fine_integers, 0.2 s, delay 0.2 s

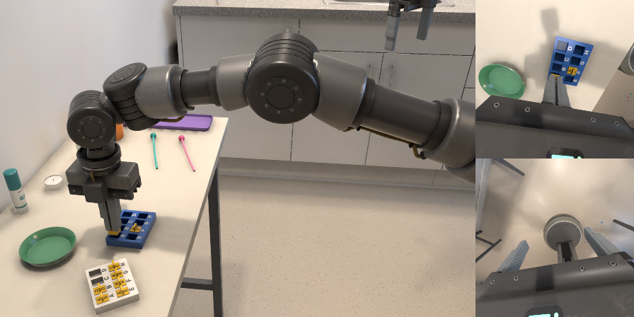R 456 16 258, 0 0 -100, 0 -100 0, 110. L 534 723 43, 0 0 -100, -74 -68 0, 2. Camera -106 934 572, 67 -52 -53, -62 -79 -1
45636,1588,25754,31406,3,-2,11000,53383,72252,4316,28726,-12617,-39,188

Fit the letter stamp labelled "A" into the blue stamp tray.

45637,1594,25752,31407,4,0,11000,53353,72233,3161,28792,-12567,-20,0
